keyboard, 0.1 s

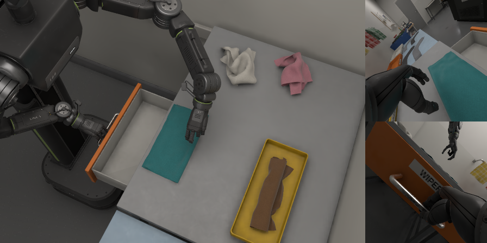R -332 1437 700, 35 93 -12, 88 -37 -31, 0, tips 13 34 103, 20 44 106, 4 39 104, -8 36 47, -18 35 43. L 29 1221 608, 0 100 0, 33 0 94, 50, tips 12 -8 105, 20 -70 106, 5 -71 105, -8 -34 55, -18 -33 50. Base. Camera 2172, -1 88 47, 100 1 0

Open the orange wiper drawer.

R> a3 w1 thumb -2 0 1 index 0 -1 -2
